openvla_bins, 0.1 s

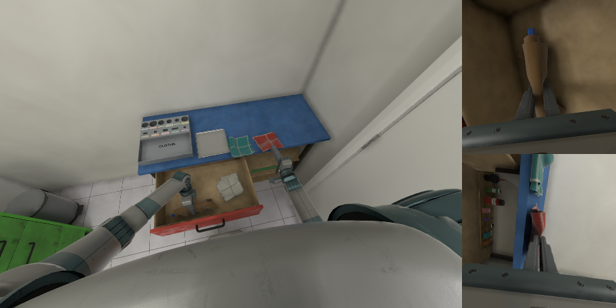R 246 -35 947, -21 -75 63, -3 -64 -77, 4. L -219 329 950, 8 79 60, -20 -58 79, 17. Base. Head -12 58. Camera 1607, 0 -53 -85

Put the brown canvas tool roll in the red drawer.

128 128 128 128 128 128 4 128 129 129 132 128 128 16 128 128 128 128 128
